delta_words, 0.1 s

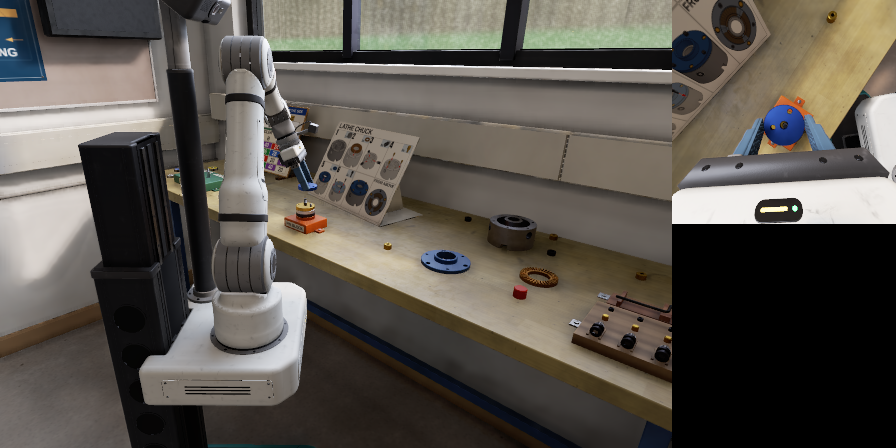R -85 356 1253, 39 92 -4, -11 0 -99, 58. Base. Camera 1357, 0 36 93, 100 -1 0

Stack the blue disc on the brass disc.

R left 1 down 1 close 10 B500500500
